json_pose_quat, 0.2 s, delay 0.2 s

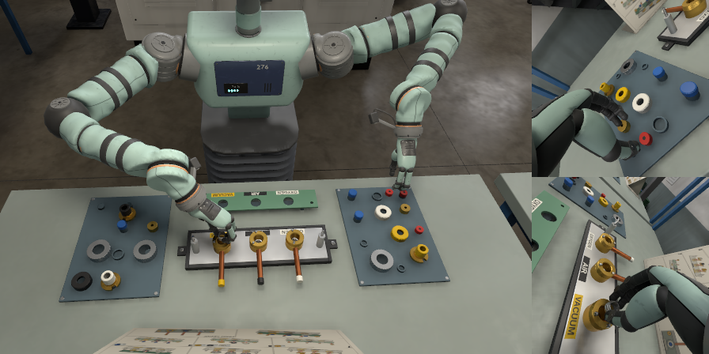R 543 -84 69, -1 0 -100, 51 86 0, 11, tips 13 27 104, 21 52 105, 5 51 105. L 406 359 72, 0 0 -100, -100 1 0, 32, tips 13 -17 104, 20 -62 105, 5 -62 105. Base. Camera 988 -31 771, -65 7 -75, 7 100 2
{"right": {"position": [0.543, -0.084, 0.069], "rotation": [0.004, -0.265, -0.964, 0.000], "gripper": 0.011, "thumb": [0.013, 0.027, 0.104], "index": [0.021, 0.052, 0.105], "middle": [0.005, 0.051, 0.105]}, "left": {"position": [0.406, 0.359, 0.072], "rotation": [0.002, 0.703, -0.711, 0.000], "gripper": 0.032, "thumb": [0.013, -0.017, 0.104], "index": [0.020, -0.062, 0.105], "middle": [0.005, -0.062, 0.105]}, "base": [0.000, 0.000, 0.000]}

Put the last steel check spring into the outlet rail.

{"right": {"position": [0.543, -0.085, 0.064], "gripper": 0.000, "thumb": [0.015, 0.043, 0.099], "index": [0.019, 0.043, 0.103], "middle": [0.005, 0.043, 0.101]}, "left": {"position": [0.406, 0.359, 0.063], "gripper": 0.033}}
